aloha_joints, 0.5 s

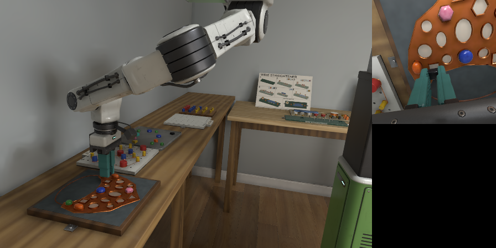R joints -81 78 115 100 -73 -69 -23, 682 202 57, 0 0 -100, 2 100 0, 16. Torso joints 541. Base. Camera 279 904 431, 22 -94 -27, -97 -25 5
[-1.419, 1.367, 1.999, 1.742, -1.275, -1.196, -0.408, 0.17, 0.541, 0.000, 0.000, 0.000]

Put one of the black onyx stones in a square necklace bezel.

[-1.415, 1.350, 2.009, 1.723, -1.261, -1.186, -0.404, 0.00, 0.541, 0.000, 0.000, 0.000]
